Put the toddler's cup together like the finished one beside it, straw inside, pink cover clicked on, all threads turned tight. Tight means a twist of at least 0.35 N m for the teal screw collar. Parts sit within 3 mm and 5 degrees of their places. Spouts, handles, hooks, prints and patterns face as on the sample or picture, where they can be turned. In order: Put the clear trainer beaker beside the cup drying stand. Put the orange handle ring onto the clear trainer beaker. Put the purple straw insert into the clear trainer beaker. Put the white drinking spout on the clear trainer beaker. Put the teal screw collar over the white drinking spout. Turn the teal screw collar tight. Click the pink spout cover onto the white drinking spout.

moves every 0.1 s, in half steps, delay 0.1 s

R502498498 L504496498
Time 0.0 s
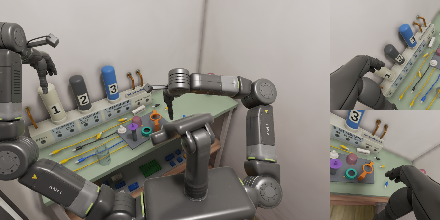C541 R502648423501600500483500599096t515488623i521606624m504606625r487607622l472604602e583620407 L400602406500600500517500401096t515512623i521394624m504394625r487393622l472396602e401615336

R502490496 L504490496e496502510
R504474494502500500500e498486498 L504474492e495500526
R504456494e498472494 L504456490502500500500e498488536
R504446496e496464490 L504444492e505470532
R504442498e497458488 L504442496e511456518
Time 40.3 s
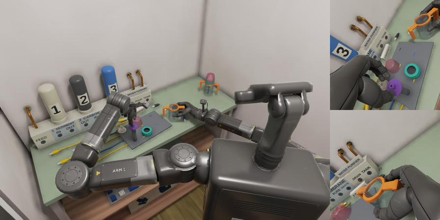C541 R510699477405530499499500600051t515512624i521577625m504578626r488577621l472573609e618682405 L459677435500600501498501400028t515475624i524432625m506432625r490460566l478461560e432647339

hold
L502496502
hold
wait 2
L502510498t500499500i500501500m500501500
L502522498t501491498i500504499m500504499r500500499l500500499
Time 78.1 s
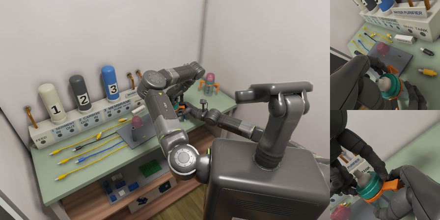C541 R510699478405530499499500600051t515512624i521577625m504577625r488576621l472573609e617682405 L509686477500600499596501527066t515493624i524413625m507413626r490460566l478461559e485622426

hold
Lm500501500
Lt500494500i500506500m500506500
L502498498t500489500i500511500m500511500
L502500498t500493500i500503500m500503499
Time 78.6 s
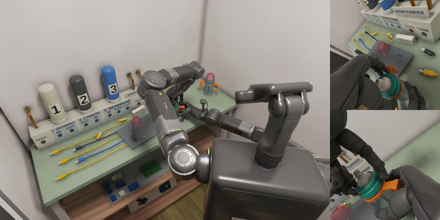C541 R510699478405530499499500600051t515512624i521577625m504577625r488576621l472573609e617682405 L509686477500600499596500527060t516491624i524416626m507416626r490460566l478461559e485622426

Lt501480497i499508499m499508498r500500497l501500498
L502500498500516500500t502465492i499514498m499514496
L500500498500540500500t503459488i498520497m499519495r500500497l501500497
L500498496500570500500t502461489r500500497e459486478
L498498496500594500500t502461488i498521496m500521494l501500498
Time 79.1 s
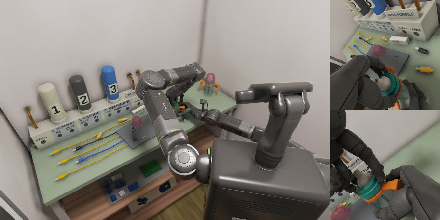C541 R510699478405530499499500600051t515512624i521577625m504577625r488576621l472573609e617682405 L509686477500600499600500509050t516485624i523420625m506420625r490460563l479460557e483622425

L498500498500612498500t502464490i499519497m500519495r500500497l500500498e428486457
L500500498500616498500t501468492i499516497m500515496r500500497l500500498
L500500498500616500500t501473494i499512498m500513497l500500498
L500500498500618500500t500478496i499510499m500510498r500499497l500499498e411518436
Rt499524496i500488498m500492498r500497500 L500500498500618498500t500481497i499508499m500508499l500499498
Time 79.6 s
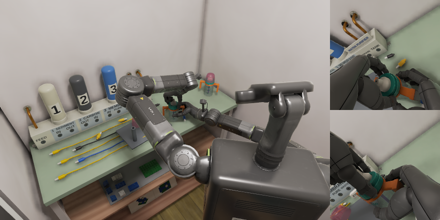C541 R510699478405530499499500600051t515512624i521577625m504578625r488576621l472573609e617682405 L509686477500600498564499423050t516486625i524421625m506421625r490460559l479460554e465620414

L500500498500618498500t499483497i499507499m500507499r500499498
L500500498502610498500t499484498i499506499r500499499l500499499
L500498498502598498500t499480497i499508499m500508499r500499499l500499499e456532456
L500498498502590498500t500473495i499512499m500512498r500499499
L500498500502586498500t500471494i499513498m500513497r500499499
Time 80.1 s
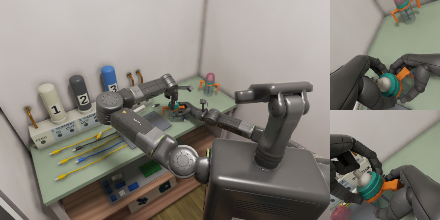C541 R510699478405530499499500600051t515512624i521577625m504577625r488576621l472573609e617681405 L509686477499600498476498403051t516487624i523421625m506420625r490458557l478459551e448628400

L500500500500584498500r499499499
L500498500500580498500t500472494e501534512
L500498500500574498500
L500498500500564498500t500473495i499512499m500512498r500499500
L500498500502538500500
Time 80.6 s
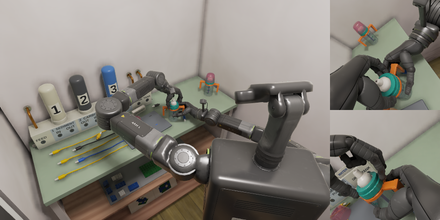C541 R510699478405530499499500600051t515512624i521577625m504577625r488576621l472573609e617681405 L509687477500600499420499441051t516486624i524421625m506421625r489458556l478458551e447634400

L502498500502516500500
Lt499475495i499511498m500512497
hold
Lt499477496m500511498
L500498500500508500500i499510499
L500498498500522500500
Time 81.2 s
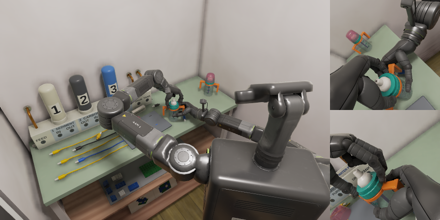C541 R510699478405530499499500600051t515512624i521577625m504578625r488576622l472573609e617681405 L509686477500600499413499451051t516486624i524421625m506420625r490457556l478458551e448635401

L500500500500538500500
L500500500500554500500
L502498500498562500500
L502500500498564498500
L502500498500558498500
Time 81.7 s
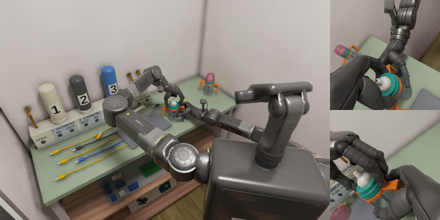C541 R510699478405530499499500600051t515512624i521577625m504578625r488576622l472573609e617682405 L509686477499600499401499483051t517486625i524420625m506420626r490457556l478458551e453637407

L502498498500548498500t496476495i499512498
Rt499526496 L502498496500532500500
L504498496500516500500
Lt494474494i499513498m501511497
L502498496t493474494
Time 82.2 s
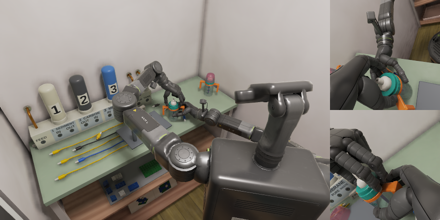C541 R510699478405530500500500600051t515511625i521576625m504577625r488575621l472573609e617682404 L509687478500600499401500516051t519486624i523420625m505421626r490457556l478458551e459638414

Rt499525496i500490499m500493499
L502498496500506500500i500514498e506492506
L502498496500516500500
L502498498500524500500t492474494
Rt498524496m500494499 L502498498500528500500
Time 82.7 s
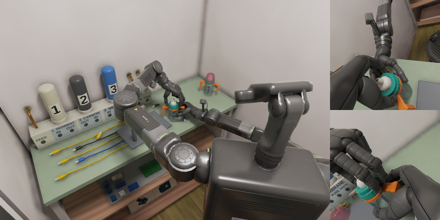C541 R510699478405530500500500600051t516511625i521576625m504577625r488575621l472573609e617683404 L509687477500600499402501522051t519486624i523420625m505421625r490457556l478458551e460637414

L502498496500526500500
L502498496500518500500t491474494
Rt498523497i500491499
Lt490474494i501513498
Rt498524496
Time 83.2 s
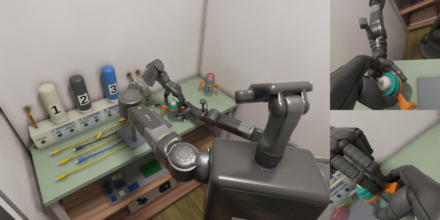C541 R510699478405530501501500600051t516510625i521576625m504576624r488574621l472573609e617683404 L509687478500600499406501534050t519486624i523420625m505421625r490457556l478458551e463638417

Lt492476495
Lt494488498i500506499m501505499
L502496496t500501500i499500500m500500501
Li499499500m500499500
L502494496t499501500i500498500m500498500
L502482496t498501500i501498500m500497500
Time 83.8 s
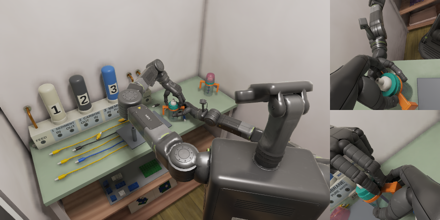C541 R510699478405530500500500600051t516511625i522576625m504577625r488575621l472573609e617683404 L509687478500600499406501534054t521488624i522419625m505421626r490457556l478458551e464638417

L502464498t498503500i500497500m500496500
L502444498t497509500i500492500m501491500r500500503l500500502
L500430498t497507500i501494500m501493500r500502506l500501503
L486434495500492502500t497505500r500501504l501503504
L465450490500482502500t498501500r500502505l501502505e475478479
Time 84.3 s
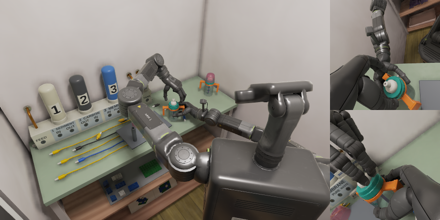C541 R510699478405530499499500600051t515512625i522577626m504578625r488576622l472573609e617682405 L509677477500600499407501536069t517495624i523411625m505412626r490457559l478459553e464634418

L435472481500468500500r500501504l500500503e450490454
L407486474500456500500r500502503l500500503e429502433
Ri499489498 L389496471500446500500r500500502e420516418
L382496469500442500500r500500502l501501502e426520413
L384496469500442500500e436522413
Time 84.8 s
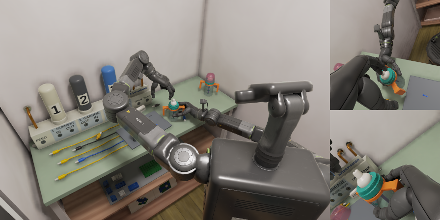C541 R510699478405530499499500600051t515512625i522577626m504578625r488576622l472573609e617682405 L490670473500600499400500506070t516496624i524411625m506411625r490460565l478461558e451633405

L386496469500444502500e448520418
Rt499524496i500488498m500492499 L399498473500450502500
L415500476500458502500
L441518483500470502500
Ri499488498 L467542489500484502500
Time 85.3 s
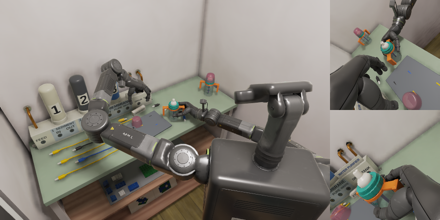C541 R510699478405530499499500600051t515512625i522577625m504578625r488576622l472573609e618682405 L463671466500600499408500460070t516496624i524411625m506411625r490460566l479461559e438638385

L488568495500494500500
L498582496
L500580496
L500564498
Rt500523496i500489498 L502542498
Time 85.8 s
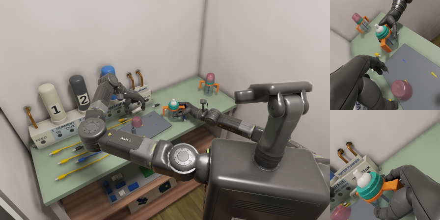C541 R510699478405530499499500600051t515512625i521577625m504578625r488576622l472573609e618681405 L458688465500600499412499453070t516496624i524411625m506411625r490460566l479461559e436643380

L502518498
hold
hold
L502512496502498500500t499497500i500503500m501503500
L504528496t500495500m501502499
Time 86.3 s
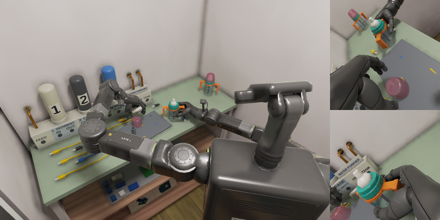C541 R510699478405530499499500600051t515512624i521577625m504578625r488576622l472573609e618681405 L458694465500600499412499453070t516496624i524411625m506411625r490460566l479461559e436643380

L502538494502498502500t500486500i500508500m500507499r500500498l500499498
L502538496t500498500i500502500m500501500r500501500l500499500
L502536498500498500500r500500501l500500501
L502528498r500500501
L502514498t500503500i500498500
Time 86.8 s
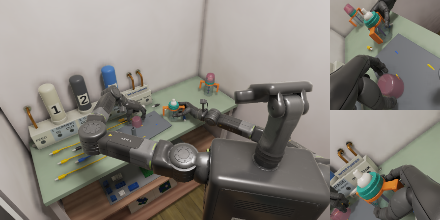C541 R510699478405530499499500600051t515512624i521577625m504578625r488576622l472573609e618681405 L458703465500600500412500452059t515489625i524416625m506415625r490460566l478461559e436645380

hold
L502496498
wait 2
Lt500495500i500506500m500506500
Lt500489500i500512500m500511500
Lt500496500i500502500m500502500
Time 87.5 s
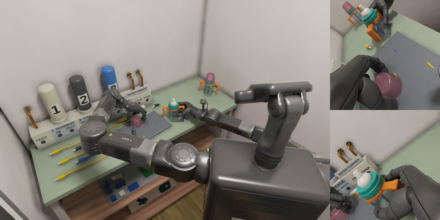C541 R510699478405530499499500600051t515512624i521577625m504578625r488576622l472573609e618681405 L458705465500600500413500452058t515490625i524417625m506417625r490460566l478461560e436645380

Lt500490499i500504500m500504499r500500498l501500498
Lt501482497i499507499m500506498r500500497
Lt501479497i499511499m500510498r500500497l501500497
L502486498t502482497i499511499r500500497l501500497
Rt501523496i499488498m501492498 L502466498t502480496i499514498m499512497r500500497
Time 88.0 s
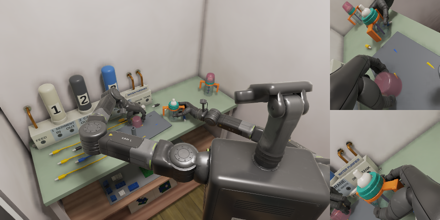C541 R510699478405530499499500600051t515512624i521577625m504578625r488576622l472573609e618681405 L458705465500600500413500452048t515484624i524420625m507421625r490460563l479461557e436645380

L502440498t502479496m499512498r500500497l501500498
L504418498r500500497l500500498
L514416499500498500500
L530426505500492500500m500510498r500499497l500500498
Rt501524496 L557438511500484500500
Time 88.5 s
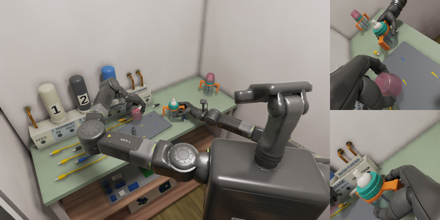C541 R510699478405530499499500600051t515512624i521577625m505578625r488576622l472573609e618681405 L460689465500600500413500450047t515484624i524422625m506423625r490460560l479461554e435644379

L583444518500476500500e505484512
Re494500500 L601446521500472500500t501478496r500499498l500499499e509480520
L605444523500470500500
L605446523500468500500
L605446525502468500500r499499499l500499499
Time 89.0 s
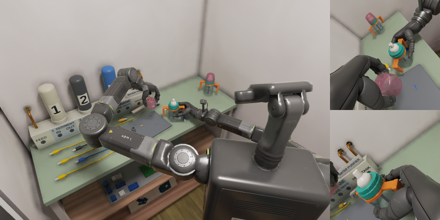C541 R510699478405530499499500600051t515512624i521577625m505578625r488576622l472573609e618682405 L482675470499600500426499432047t515484624i524422625m506423625r490459557l479460552e437640383

L603448523502470500500
L597452520500472500500e532462549
L583462518500476498500e530464541
L563476513500482498500
L540500508500488500500
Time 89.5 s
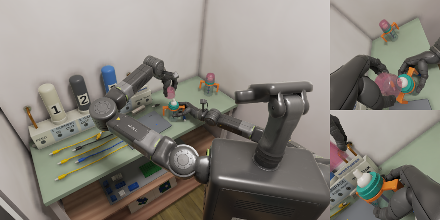C541 R510699478405530499499500600051t515512624i521577625m505578625r488576622l472573609e618682405 L505665477499600500444500417047t515484624i524422625m506423625r490458556l478459551e444631395

L522524503502492500500
L508532498
L502520496
hold
hold
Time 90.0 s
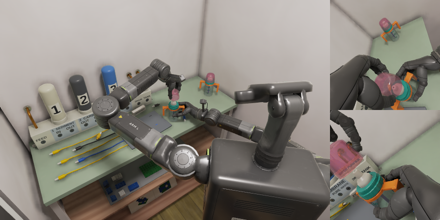C541 R510699478405530499499500600051t515512624i521577625m505578625r488576622l472573609e617682405 L509669477500600500449500414047t515484624i524422625m506423625r490458556l478459551e446631398

hold
L502512498500500502500
L502528496502500506500
L502540494
L502542494
L500536496
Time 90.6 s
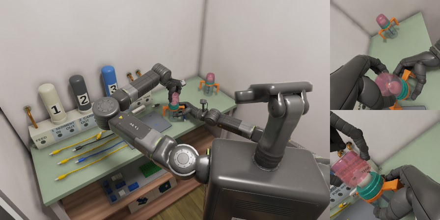C541 R510699478405530499499500600051t515512624i521577625m505578625r488576622l472573609e618682405 L509676477497600501448500414047t515484625i524422625m506422625r490458556l478459551e446633398

L502526498
L502512498
L502502498500500502500
hold
hold
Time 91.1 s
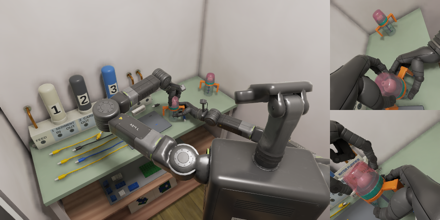C541 R510699478405530499499500600051t515512624i521577625m505578625r488576622l472573609e618682405 L509681477497600501448499414048t515485625i524422625m506422625r490458556l478459551e445635398

hold
L502502498t501473494i499514498m500512497r500499500l500499500
L502506498t501472493m500513496
L502512496
L500518496
L500522496t503471494i498515498m500512497
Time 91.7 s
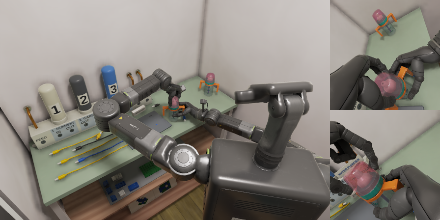C541 R510699478405530499499500600051t515512624i521577625m505578625r488576622l472573609e617682405 L509681477497600502448500414048t514485624i524422625m506422625r490457556l478458551e445635398

L500528496
L500530496
L500532498
hold
L500532496
Lt504468493m500513497
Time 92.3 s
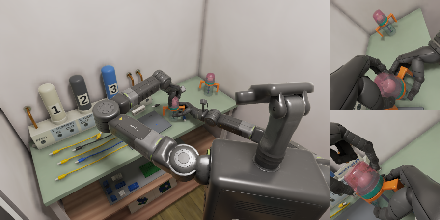C541 R510699477405530499499500600051t515512624i521578625m505578625r488577622l472573609e617682405 L509682477497600503449501414048t513486624i523423625m506423625r490457556l478458551e445635398

L500530496
L498520498t504467492i499515497e500498498
L500508498
L500500498
L500494496
Lt504469493
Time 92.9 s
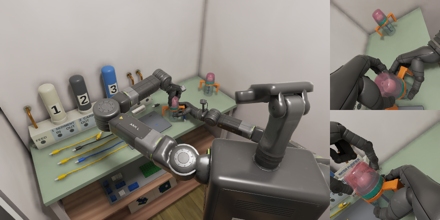C541 R510699478405530499499500600051t515512624i521577625m505578625r488577622l472573609e617682405 L509681477496600501449499414048t513485624i524422625m506422625r490457556l478458551e446634398

L502494496t504471494i498515498
Rt502525496m500492499 Lt503473494i498514498m499513496
Lt503474495i499513498m499512497
L502496498t502476495i499513498
L502494498t502482497i499509499m500508498
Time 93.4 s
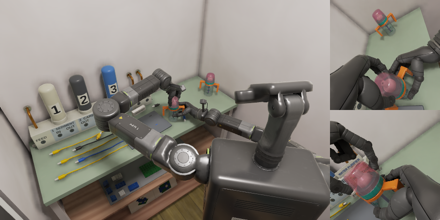C541 R510699478405530499499500600051t515512624i521577625m504578625r488576622l472573609e617682405 L509681477497600501448499414048t514485624i524422625m506422625r490457556l478458551e445634398

L502492498t501487498i499507499m500506498
Rt501524496 L502490498t501490499i499506500m501505499
L502488498t501492499i500505499m501504499
Lt501494500i500504500
L502490496t500495499m500503499r500500501l501501501
Lt500495500r500501502l501501502
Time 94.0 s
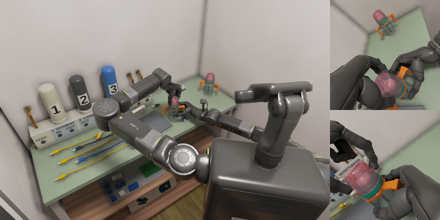C541 R510699478405530499499500600051t516512624i521577625m505578625r488576622l472573609e617682405 L509680477496600501448499414050t514486624i524420625m507421625r490457556l478458551e446634398

Lt500496500i499503500r500501503l501501503
Lr500501503
Rt500517498i499491499m500494499 Lt500497500i500503500m500502500
Rt500506500i500497500m500498500r500499500 Lt500499500i500501500m500501500r500500499l500500499
Rt500499500i500501500m500501500r500501500l500501500 L502492498t500501500i501500500m500499500
Rt500499500r500502500l500502500 Lt500501500i500499500m500499500
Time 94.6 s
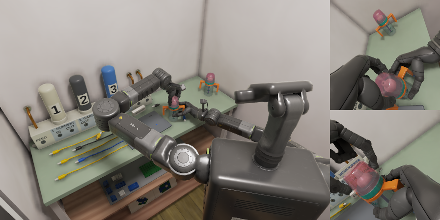C541 R510699478405530499499500600052t516511624i521577625m505578625r488576622l472573609e618682405 L509680477496600501448499414051t514486625i524420626m507420626r490459560l478459554e446634398

R502496496t500499500i500502500m500502500r500503500l500503500 L502492498t500502500i500498500m500498500
R504494498t500499500i500502500m500503500r500503500l500503500 L502494498t500503500i500496500m500497500
R510494498t500496500i500507500m500507500r500507500l500507500 L502490498t500506500i500494500m500494500r500500501l500500501
R522490497t500491500i500512500m500511500r500512500l501514500 L502476496t501508500i500492500m500492500r500502503l501502503
R538484496t500490500i500513500m500512500r500514500l501516498 L500458496
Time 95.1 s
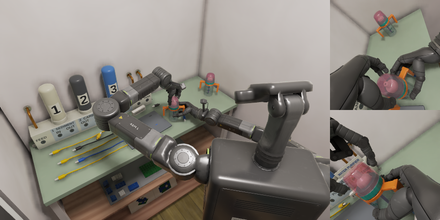C541 R511699478405530499499500600059t516508624i521581626m505582626r488581622l472577610e618682405 L509679477497600501448499414058t514489625i524416626m507416626r490459558l478459553e446633398

R556478497t499494500 L494444498r500502503l501502503
R566476497l500506498e566482505 L484440501r500500502l500500502
R568476497e566476505 L470448503r500500502l500500502
R564478497e562474503 L460458506r500500502
R552480498 L462470506r500500502l501500502
